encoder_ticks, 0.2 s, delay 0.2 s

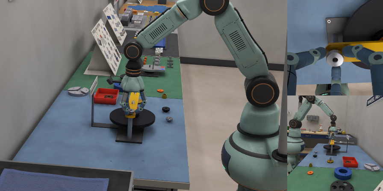R joints 5 22 105 1 46 116, 471 -44 998, 1 0 -100, -53 -85 0, 33, tips 0 -25 145, 22 9 145, -20 14 146. Torso joints 301. Base. Camera 350 1487 1648, 5 -93 -36, -100 -7 6
2107,2303,3244,2055,2573,3373,33,0,-25,145,22,9,145,-20,14,146,301,0,0,2048

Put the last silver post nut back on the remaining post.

2108,2292,3239,2055,2590,3373,43,0,-29,146,26,14,146,-26,15,147,301,0,0,2048
